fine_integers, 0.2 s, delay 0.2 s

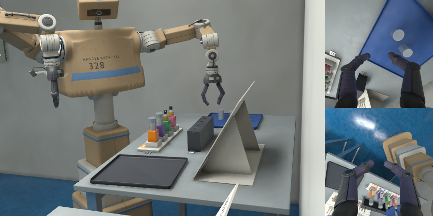R 269 -325 1072, 0 0 -100, -92 40 0, 23, tips 0 -20 146, 0 20 146. L 316 454 958, 0 -1 -100, 35 94 -1, 42, tips 0 30 146, 0 -29 147. Base. Camera 1752 -806 1357, -81 54 -21, 56 83 -5
26863,-32482,107152,-17176,26299,35,2304,0,-1991,14637,0,1973,14616,31626,45444,95808,5524,30890,-156,4192,0,2984,14603,0,-2868,14667,0,0,0

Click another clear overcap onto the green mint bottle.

26848,-32411,107169,-17182,26308,6,2290,0,-1990,14641,0,1966,14623,30011,52381,93505,5509,30907,39,4203,0,2929,14553,0,-2887,14625,-5,0,1
